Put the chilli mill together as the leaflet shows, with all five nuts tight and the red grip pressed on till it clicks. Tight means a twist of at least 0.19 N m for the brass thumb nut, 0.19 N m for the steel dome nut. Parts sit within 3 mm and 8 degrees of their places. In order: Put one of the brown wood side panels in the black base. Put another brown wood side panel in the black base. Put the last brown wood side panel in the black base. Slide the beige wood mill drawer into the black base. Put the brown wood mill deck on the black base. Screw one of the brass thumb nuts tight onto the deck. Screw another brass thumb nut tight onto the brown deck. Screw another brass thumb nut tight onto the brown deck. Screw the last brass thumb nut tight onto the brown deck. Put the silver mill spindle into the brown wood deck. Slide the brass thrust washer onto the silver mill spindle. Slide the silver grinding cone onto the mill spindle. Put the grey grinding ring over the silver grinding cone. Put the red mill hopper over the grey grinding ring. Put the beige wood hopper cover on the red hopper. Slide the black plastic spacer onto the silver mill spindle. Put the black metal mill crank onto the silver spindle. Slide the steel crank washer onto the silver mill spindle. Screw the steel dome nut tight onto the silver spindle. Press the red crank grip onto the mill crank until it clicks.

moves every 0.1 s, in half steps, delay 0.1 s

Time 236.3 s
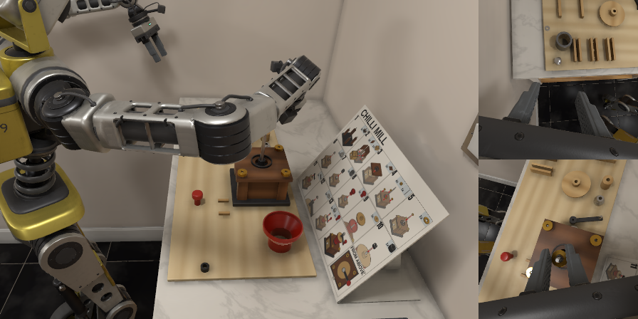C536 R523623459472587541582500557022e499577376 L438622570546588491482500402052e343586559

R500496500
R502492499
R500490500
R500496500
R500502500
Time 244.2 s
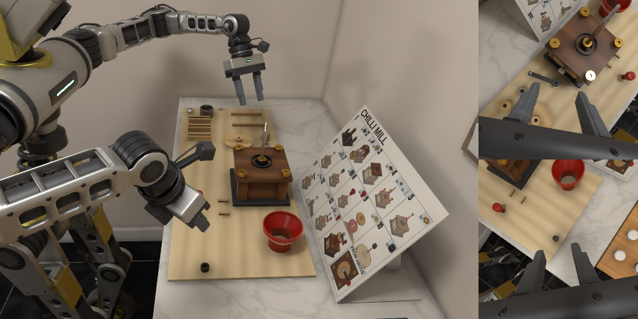C536 R488622372530588536576500435038e413576309 L517623492527588461418500443052e442586552

L521540517
L529558524
L537574532
L540582534
L540586534
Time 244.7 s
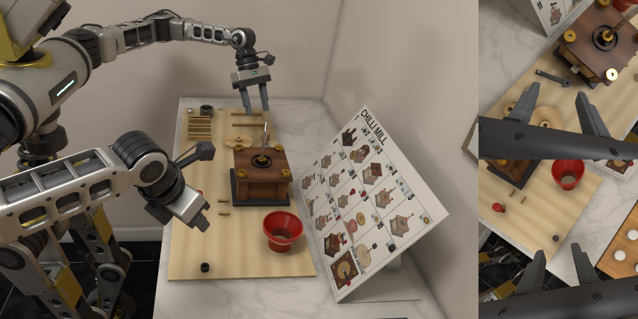C536 R488622372530588536576500435038e413576309 L522633497527588461418500443052e444590551

L538584535
L533574529
L525562521
L515544513
L508526507
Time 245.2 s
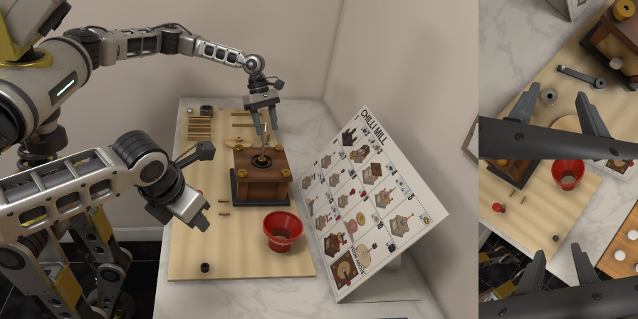C536 R488622372530588536576500435038e413576309 L533655506527588461418500443052e450598546

L503510503
hold
hold
L498506501
L498516501
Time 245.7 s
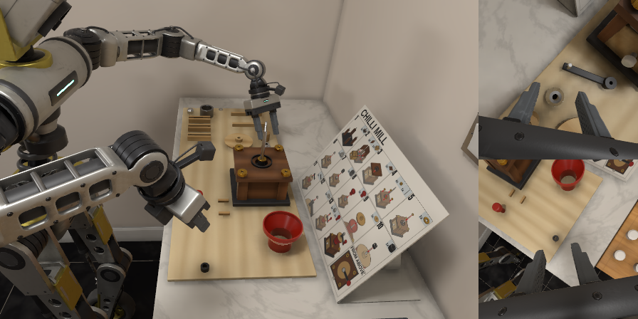C536 R488622372530588536576500435038e413576309 L534660507527588461418500443052e450599545

L498530501
L498540501
L498542501
L501536502
L500524500
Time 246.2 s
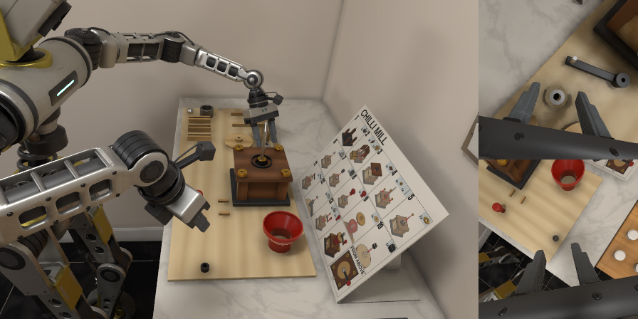C536 R488622372530588536576500435038e413576309 L534669507527588461418500443052e451603544

L500514500
hold
hold
hold
L500500500500500500460
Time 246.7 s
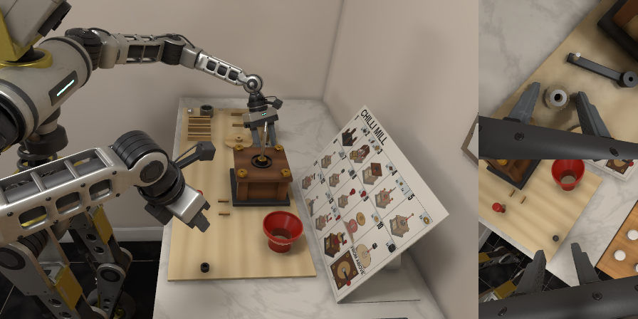C536 R488622372530588536576500435038e413576309 L534672507527588461418500443052e451604543

L500500500500500500460
L500500500501500502465
hold
hold
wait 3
L499492498
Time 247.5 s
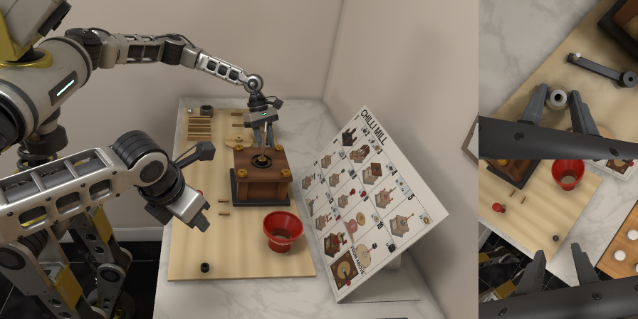C536 R488622372530588536576500435038e413576309 L534672507526588461418500443033e451604543

L499482494
L498460481e501474506
L496442467e497470508
L492422449e499466507
L489410434
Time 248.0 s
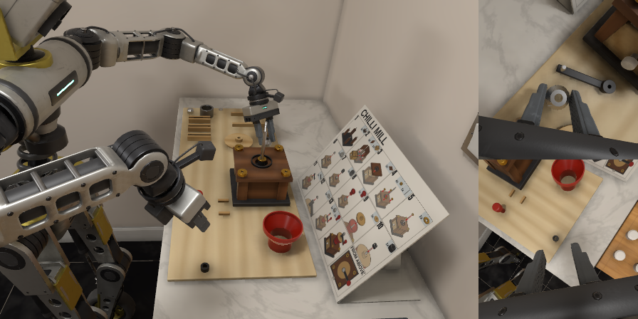C536 R488622372530588536576500435038e413576309 L533664503526588462418500443033e451600544

L489404428
L490402425
L490402425499500498500
L489404424
L489404424
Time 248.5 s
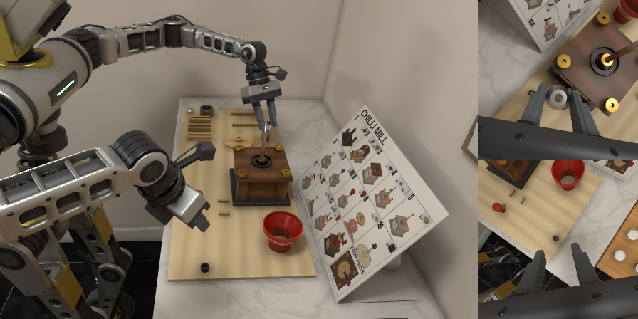C536 R488622372530588536576500435038e413576309 L530635482527588462418500443033e454590543

L489404424
L488412422
L489424424
L490450436
L493474451e516478473
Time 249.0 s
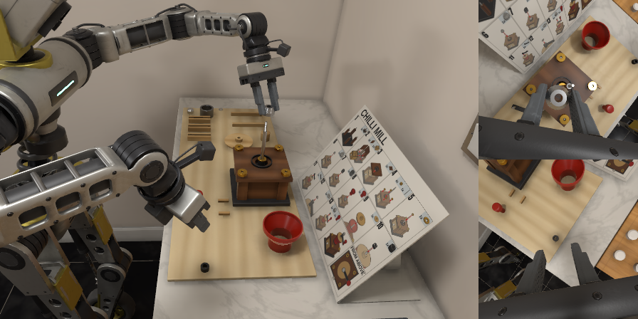C536 R488622372530588536576500435038e413576309 L527612461527588462418500443033e462581533

L496498469
L498512486
L498516496
L500510500
L500506500
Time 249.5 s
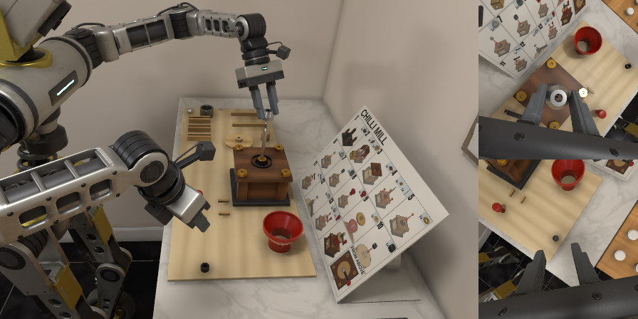C536 R488623372530588536576500435038e413576309 L526613455527588461418500443033e464579529

hold
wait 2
L500502500
L501506502
L499514503
L498522501
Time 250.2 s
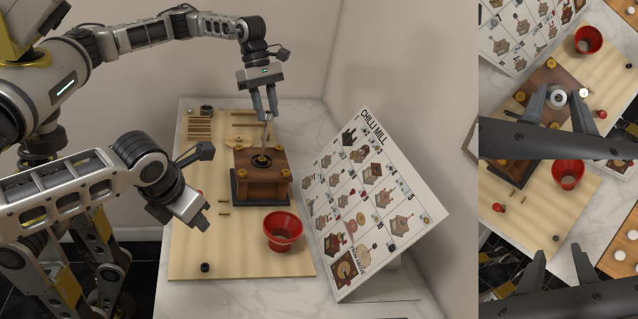C536 R488622372530588536576500435038e413576309 L526614455527588461418500443033e464579530

L500528500
L500530500
L500524500
L498514501
L498508501
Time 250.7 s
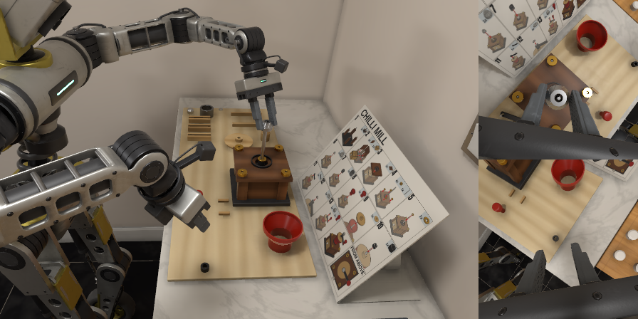C536 R488622372530588536576500435038e413576309 L526621455527588461418500443033e464582530

L500506500
hold
L500502500
L500502500
hold
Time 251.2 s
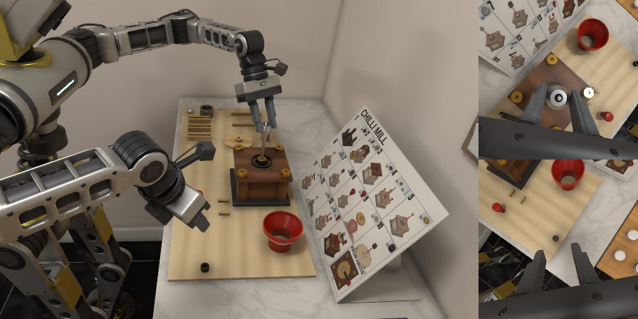C536 R488622372530588536576500435038e413576309 L525623455527588461418500443033e464583531

hold
L500500500
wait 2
L500510500
L500524500
L500542500
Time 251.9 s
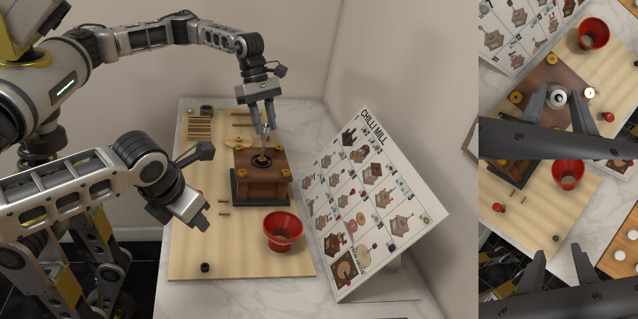C536 R488622372530588536576500435038e413576309 L526624455527588461418500443033e464584531

L500556500
L500564500
L498564501
L498552501
L500536500
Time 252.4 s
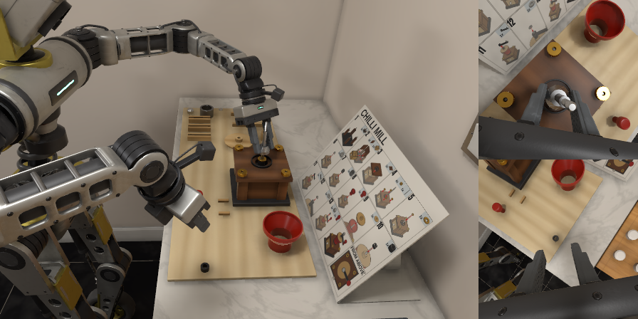C536 R488622372530588536576500435038e413576309 L525641456527588461418500443033e463590531

L500520500
L500510500
hold
L500500500
hold
hold
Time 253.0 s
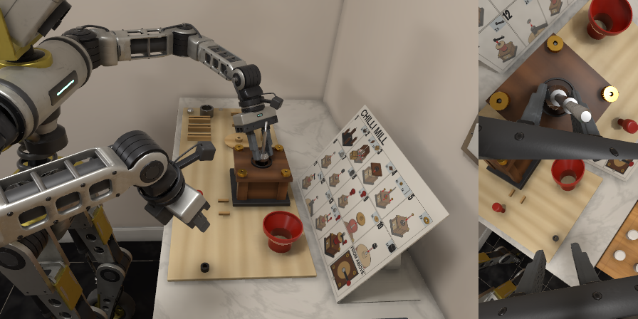C536 R488622372530588536576500435038e413576309 L526645456527588461418500443033e463593531

L500500500500500500538
hold
hold
hold
hold
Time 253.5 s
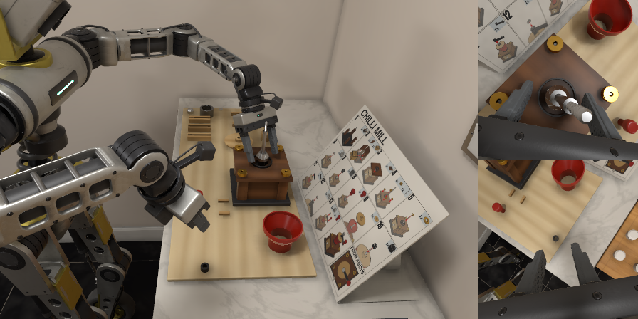C536 R488622372530588536576500435038e413576309 L526645456527588461418500443071e463593531

hold
L497490503
L493478510
L487462519
L482448528e482474528
L475448542e470470536
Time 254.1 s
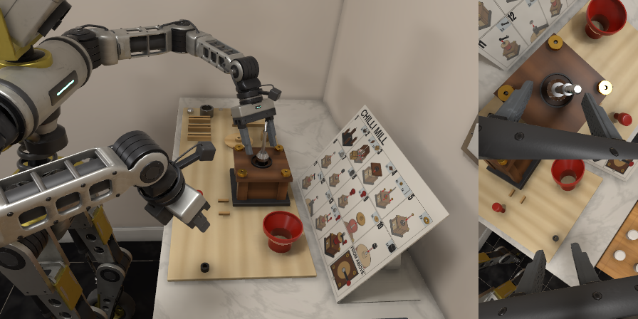C536 R488623372530588536576500435038e413576309 L523639459527588461418500443071e462591533

L468458559e458484548
L462480579e445496556
L458502594
L456518604
L454526610
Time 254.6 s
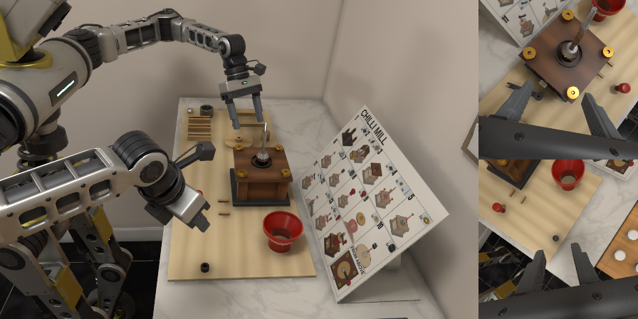C536 R488622372530588536576500435038e413576309 L515632476527588461418501443071e448587548

L452528610
L452528610
L453528612
L453530612
L453530612
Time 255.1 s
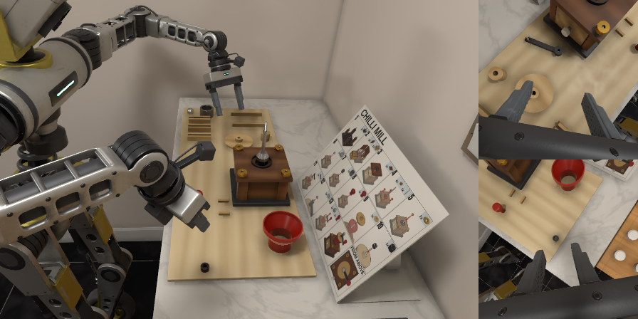C536 R488622372530588536576500435038e413576309 L501640510527588461418500443071e423590561

L452528610
L452528610
L453530612
L454530610
Re500498500 L456530604e467502500
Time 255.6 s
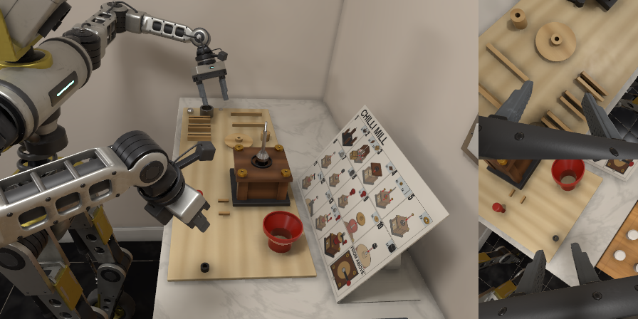C536 R488622372530588536576500435038e413576309 L488648541527588461418500443071e403588564

L462530590501500502500
L471528571
L481526544
L490518522
L497508508
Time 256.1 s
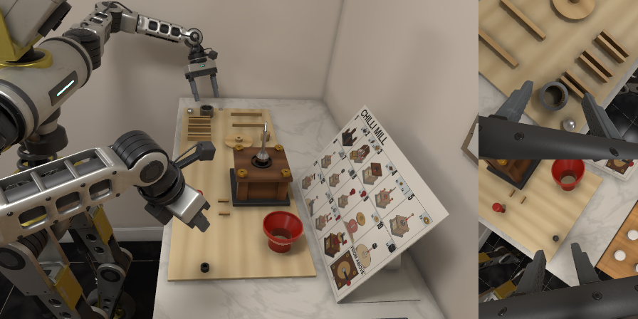C536 R488622372530588536576500435038e413576309 L479655560527588461418500443071e397588564

hold
hold
L500508500
L500518500
L500530500
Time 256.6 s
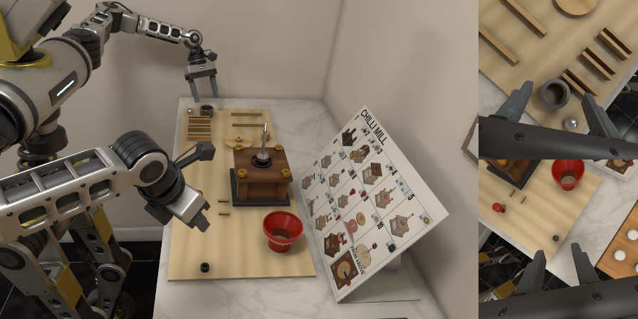C536 R488622372530588536576500435038e413576309 L479657560527588461418500443071e398588564

L501540502
L501542502
L500538500
L500526500
L500512500
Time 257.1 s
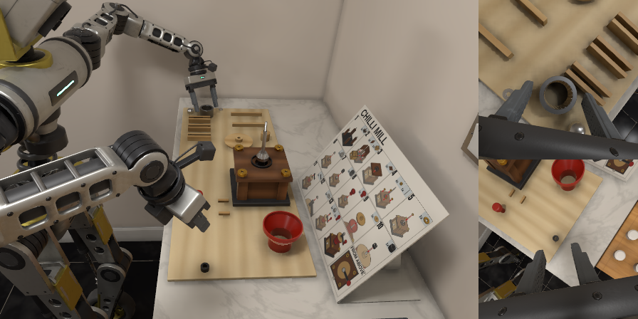C536 R488622372530588536576500435038e413576309 L479666561526588461418500443071e401589564

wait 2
L500500500
hold
L500500500500502500460
L500500500500502500460
L502500499500500500460
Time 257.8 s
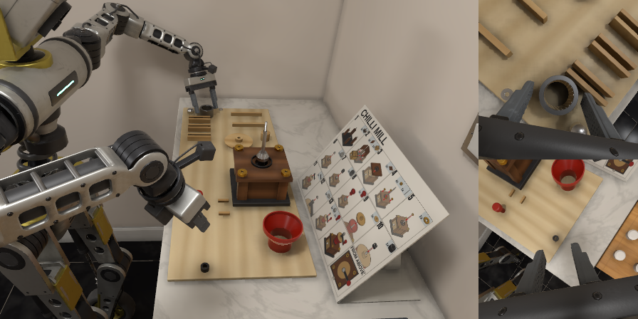C536 R488622372530588536576500435038e413576309 L479668561526588461418500443054e402589564

L502500499502498499490
L500500500500500500490
L500500500500500500490
hold
hold
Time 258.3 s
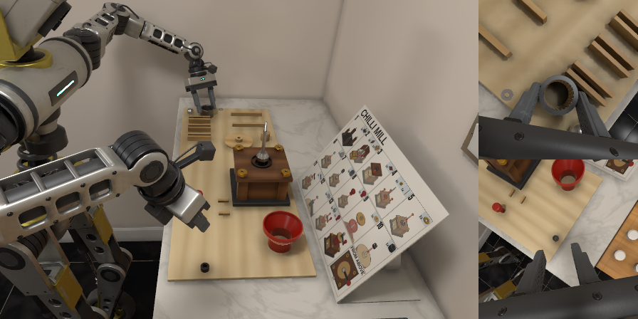C536 R488622372530588536576500435038e413576309 L479668561526588461418500443051e402589564

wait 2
L500492500
L500480500
L501456497
L504432494
L510416478
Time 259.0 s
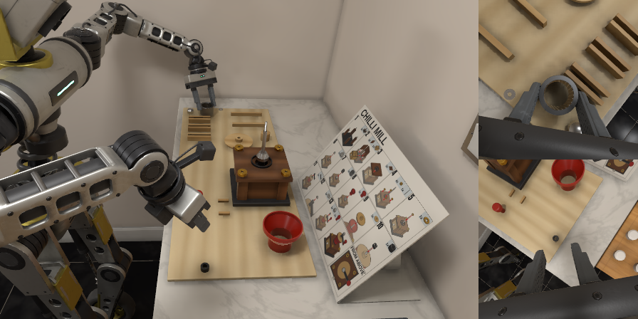C536 R488622372530588536576500435038e413576309 L479665560526589462418500443051e400588564

L518410458
L529416438e503504501
L536426420e517508503
L541432408
L541436404
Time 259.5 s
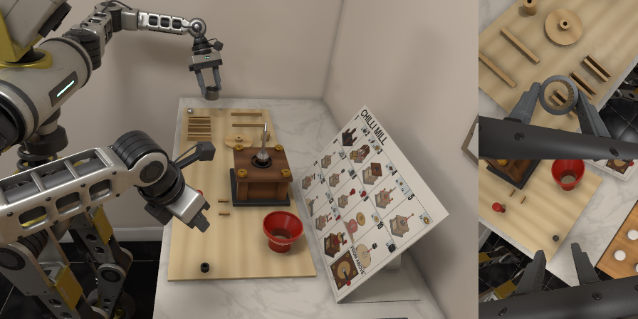C536 R488622372530588536576500435038e413576309 L485641547526589462418500443051e399588564

L543438403
L543438403
L543438403
L543438403
L542438401
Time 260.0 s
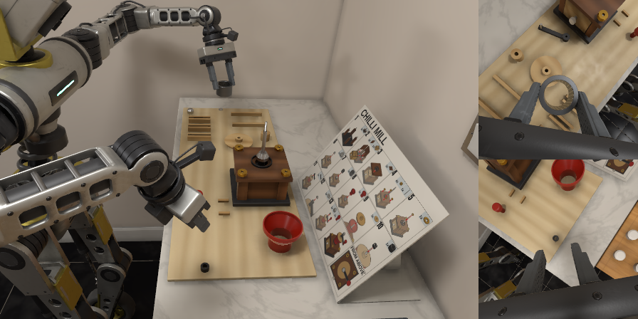C536 R488622372530588536576500435038e413576309 L497624520526589462418500443051e415588563

L543438403e586486471
L543438403e585478465
L543438403e585472456
L542440401e584470448
L542442401e579470442
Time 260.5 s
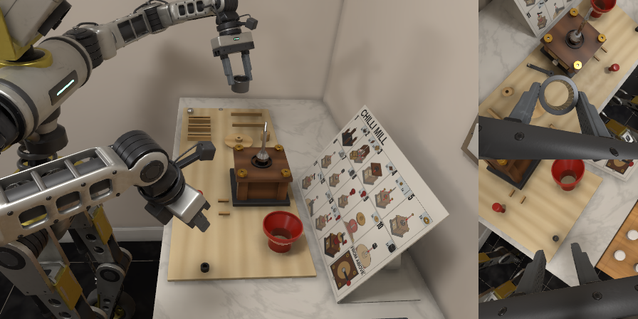C536 R488623372530588536576500435038e413576309 L509607493526589462418500443051e439583554

L544450400e576468432
L544464400e567470430
L541488404
L537514414
L527544439497500499500
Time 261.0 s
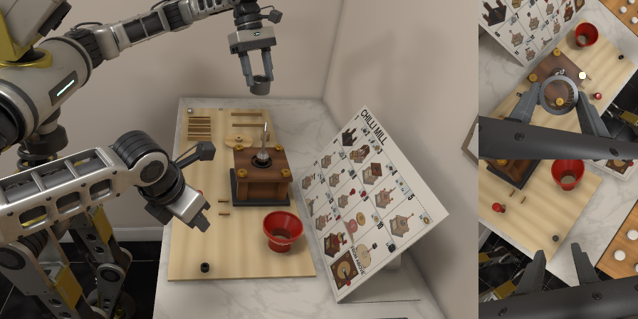C536 R488622372530588536576500435038e413576309 L521597466526589462418500443051e460575534

L517566461
L508582483
L503590497
L501590502
L499586503
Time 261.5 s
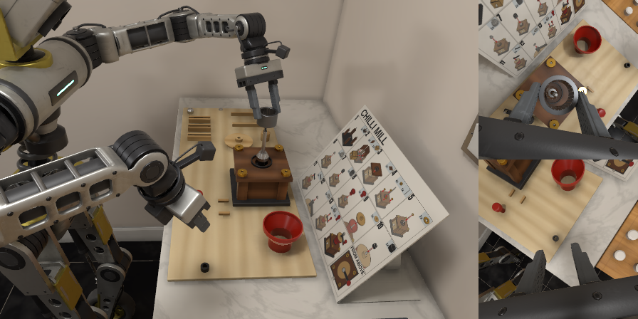C536 R488623372530588536576500435038e413576309 L525615456527588461418500443051e464582530

L498572501
L498554501
L498534501
L500518500
L500506500
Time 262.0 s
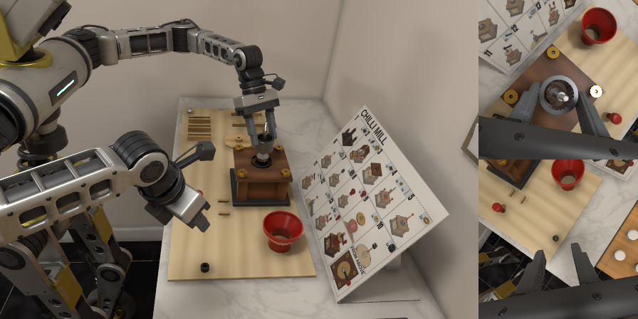C536 R488623372530588536576500435038e413576309 L525633456526588461418500443051e463590532

hold
hold
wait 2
L500504500
L498510501
L498520501
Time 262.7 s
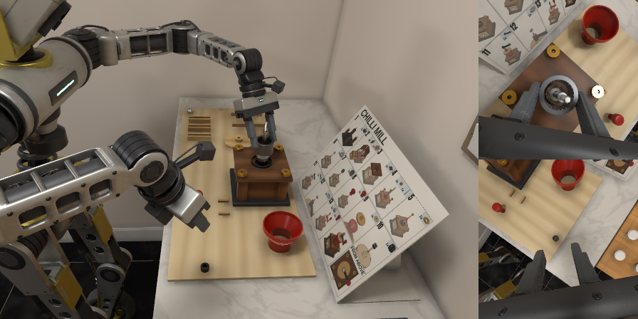C536 R488622372530588536576500435038e413576309 L525635456526588461418500443051e463591532

L498526501
L498528501
L498526501
L498522501
L501516502
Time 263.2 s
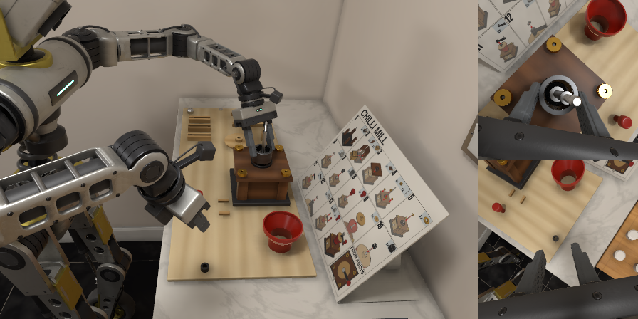C536 R488622372530588536576500435038e413576309 L525641456526588461418499443051e463594532

L500508500
L500504500
hold
hold
hold
L500498500500500500538
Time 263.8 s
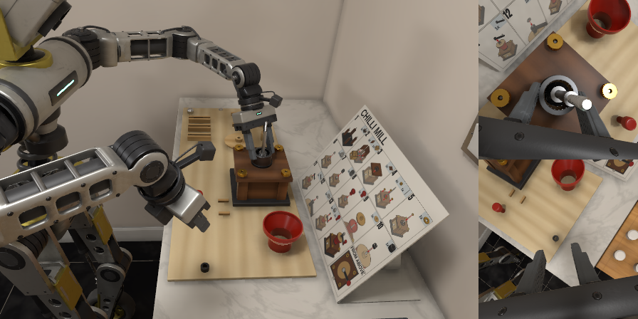C536 R488622372530588536576500435038e413576309 L525644456526588461418500443051e463595532

hold
hold
hold
L500502500
hold
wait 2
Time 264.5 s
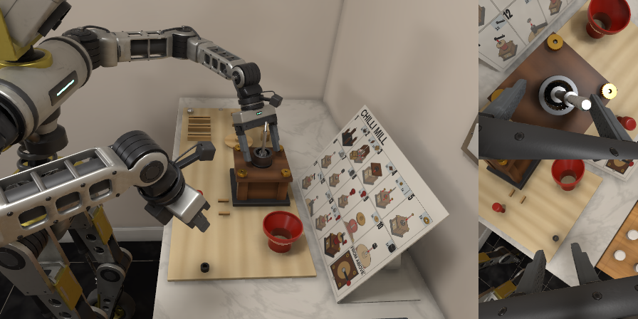C536 R488622372530588536576500435038e413576309 L525644456526588461418500443089e463595532

L497492503500500500521
L493480508
L488460517e491474515
L485446520
L488442508500496500500
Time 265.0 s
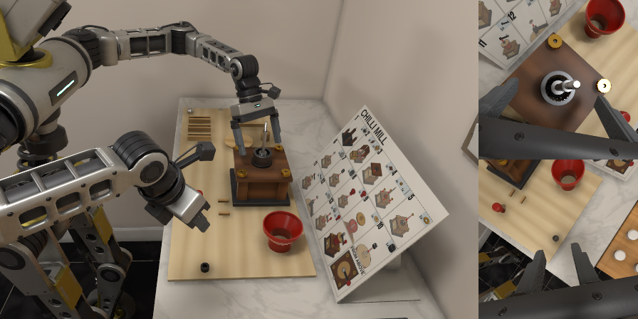C536 R488623372530588536576500435038e413576309 L523638459527588461418500443110e461592534

L495446485500490500500
L508460450500482500500
L519478421501478502500
L526500400501474502500
L531514391500472500500
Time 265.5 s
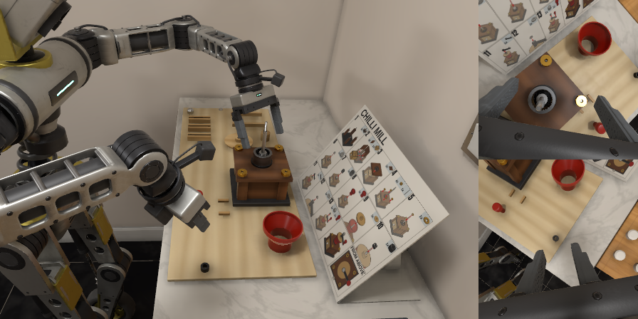C536 R488622372530588536576500435038e413576309 L524627450531588464425499434110e466586528

L532530388499472498500
L531544391501472497500
L529552396501474497500
L527554401499474498500
L523552417499478498500
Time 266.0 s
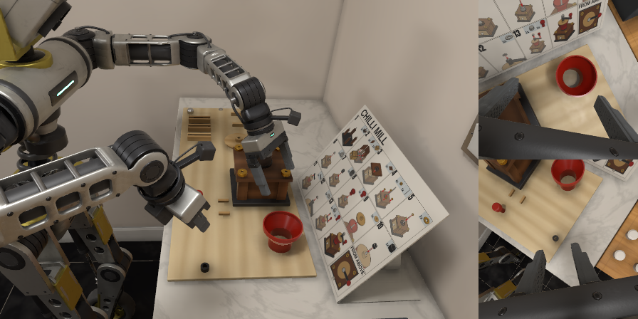C536 R488622372530588536576500435038e413576309 L533637417540588475447500415110e476588497

L518548434500484500500
L512536459500490500500
L506524480499494498500
L504512494
hold
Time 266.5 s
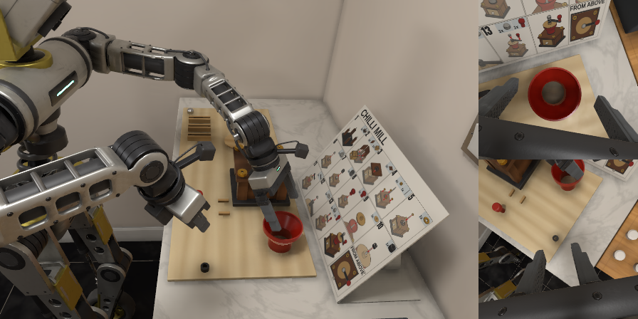C536 R488622372530588536576500435038e413576309 L536647405542588480457500410110e475593477

hold
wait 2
L500508500
L500518500
L498530501
L499540503
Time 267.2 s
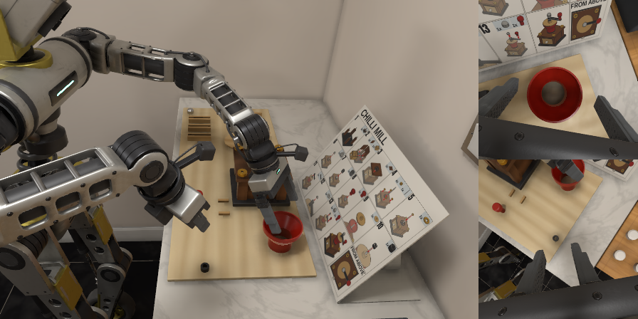C536 R488622372530588536576500435038e413576309 L536649404542588480457500410110e475595476

L499544503
L500538500
L500524500
L500512500
hold
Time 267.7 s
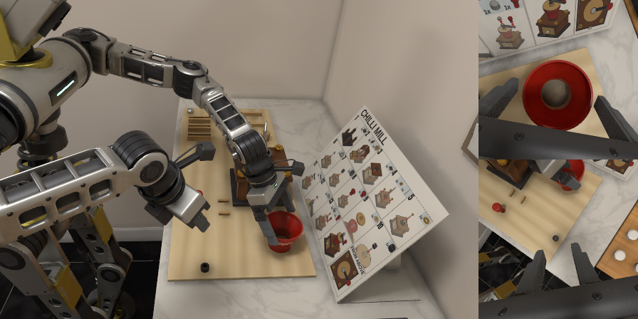C536 R488623372530588536576500435038e413576309 L536659405542588480457500410110e474600476

hold
L499500498
hold
L500500500500500500460
L500500500500500500460
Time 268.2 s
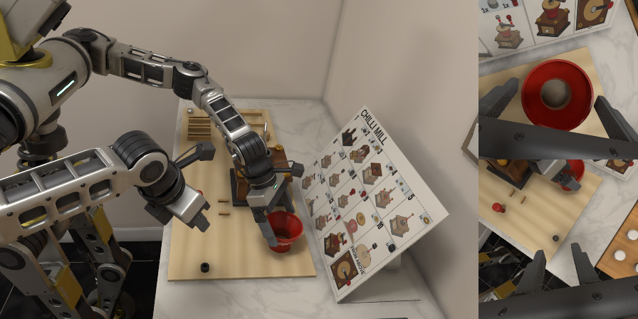C536 R488622372530588536576500435038e413576309 L536660405543588480457500410110e474600476

L500500500500500500460
L500500500500500500490
L500500500500500500490
L500500500500500500490
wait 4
L500492500
L499480503
L499456512
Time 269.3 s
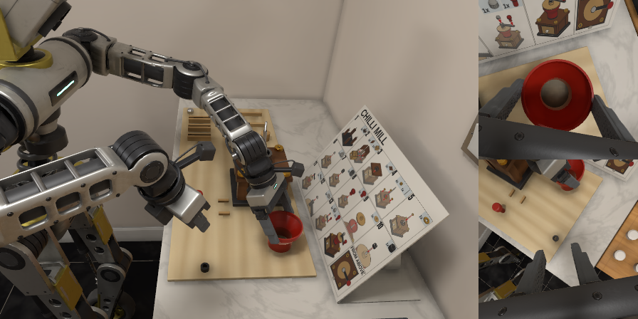C536 R488623372530588536576500435038e413576309 L536659405542588480457500410095e474600476

L495436522
L492416539
L490402551
L488394560
L486396566e496438568
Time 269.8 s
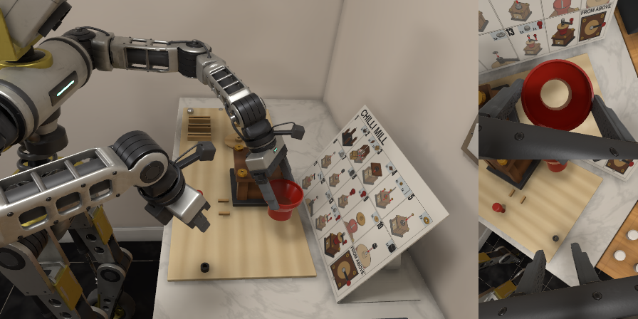C536 R488622372530588536576500435038e413576309 L534638414543588480457500410095e476590487

L485396568e491442566
L485396567
L485396567
L486400570
L485414577
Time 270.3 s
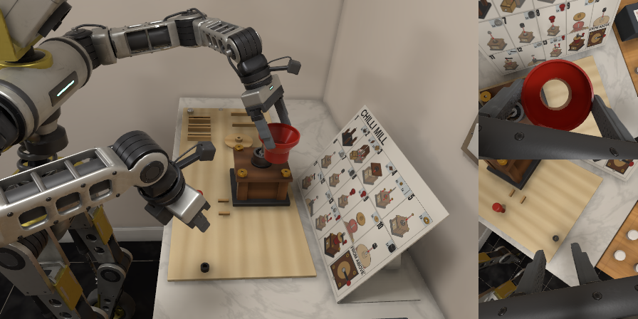C536 R488622372530588536576500435038e413576309 L530609433543588480457500410095e473576505

L481434584
L482468581
L485504573
L489540553
L494564534
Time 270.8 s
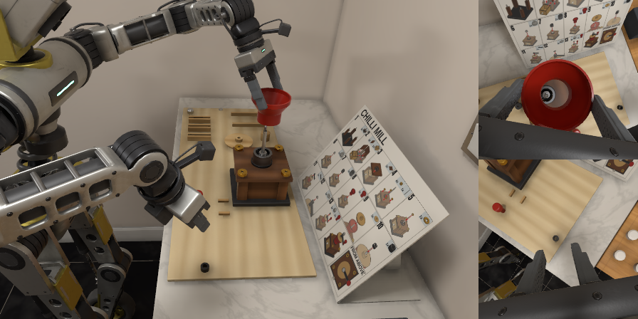C536 R488622372530588536576500435038e413576309 L526600454543588480457500410095e467572522

L496578515
L500582504
L500572500
L500556500
L500536500
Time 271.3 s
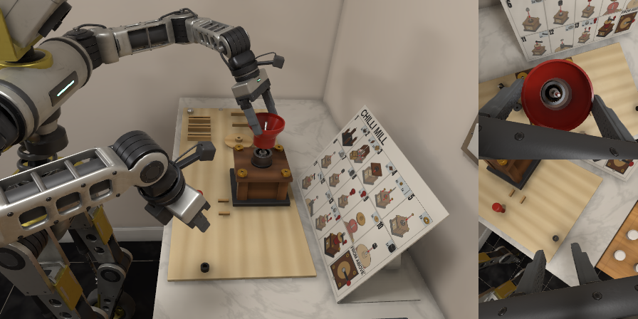C536 R488623372530588536576500435038e413576309 L525621456543588480457500410095e465582528

L498518501e499504503
L500504500e500498500
L500500500e500498500
Le501496497
hold
